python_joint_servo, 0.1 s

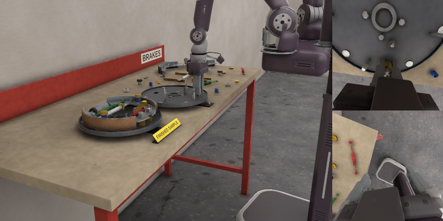R joints 40 3 31 114 1 32 8, 292 -380 1008, 1 0 -100, -75 -66 -1, 94. L joints 25 27 26 118 -2 9 -12, 332 315 899, 0 1 -100, 18 -98 -1, 18. Torso joints 750. Base. Camera -382 1438 1269, 59 -74 -32, -79 -61 -2
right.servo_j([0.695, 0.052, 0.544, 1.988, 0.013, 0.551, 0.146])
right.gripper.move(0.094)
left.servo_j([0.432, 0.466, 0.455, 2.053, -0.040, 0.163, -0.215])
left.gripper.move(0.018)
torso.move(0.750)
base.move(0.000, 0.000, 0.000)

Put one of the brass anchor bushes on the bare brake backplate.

left.servo_j([0.433, 0.481, 0.464, 2.045, -0.044, 0.147, -0.212])
left.gripper.move(0.000)
